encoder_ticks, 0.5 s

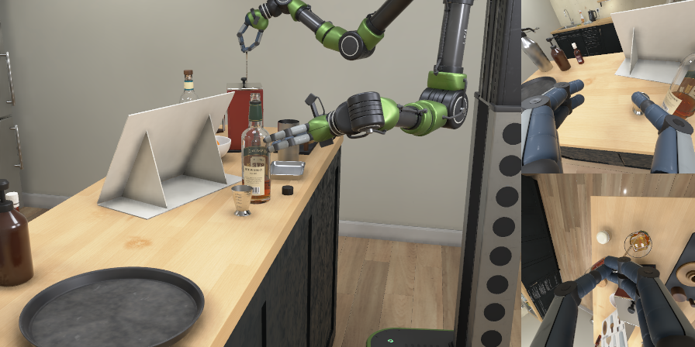R joints 34 38 83 35 -65 147, 714 -542 1254, 43 1 -90, -90 -2 -43, 0, tips 0 -4 144, 12 3 146, -12 3 146. L joints 51 0 103 67 -99 11, 523 448 1129, 94 0 -33, -9 -96 -26, 68, tips 0 43 145, 12 -42 147, -12 -42 146. Torso joints 814. Base. Camera 414 1875 1491, 10 -95 -29, -100 -10 -1
2439,2478,2995,2451,1306,3719,0,0,-4,144,12,3,146,-12,3,146,2632,2046,3220,2805,921,2175,68,0,43,145,12,-42,147,-12,-42,146,814,0,0,2048

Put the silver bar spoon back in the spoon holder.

2443,2473,3006,2454,1298,3720,0,0,1,142,12,-1,144,-12,-2,144,2633,2045,3222,2805,921,2175,68,0,43,145,12,-43,147,-12,-41,146,814,0,0,2048
